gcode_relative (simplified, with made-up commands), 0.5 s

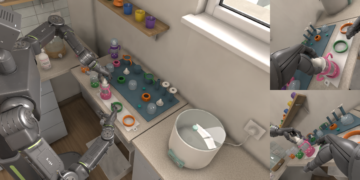R 423 24 86, -34 93 -13, 94 34 0, 81, tips 13 -7 104, 18 87 105, 3 88 105, -10 88 102, -24 87 86. L 458 194 137, -1 1 -100, -98 18 1, 28, tips 13 -18 105, 20 -58 106, 6 -58 106, -8 -35 47, -18 -35 43. Base. Camera 315 -732 1028, 24 65 -72, 95 -30 5

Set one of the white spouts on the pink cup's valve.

T1 G91 G1 X54.0 Y50.9 Z-10.5 A-0.2 B0.0 C-0.6 S80.6
T2 G91 G1 X14.8 Y30.7 Z1.7 A0.0 B0.1 C8.6 S54.7
T2 M100 (thumb) -0.1 14.6 0.2
T2 M100 (index) -0.3 -19.3 -0.9
T2 M100 (middle) 0.0 -17.7 -1.0
T2 M100 (ring) 0.3 0.6 4.2
T2 M100 (little) 0.2 1.5 2.7
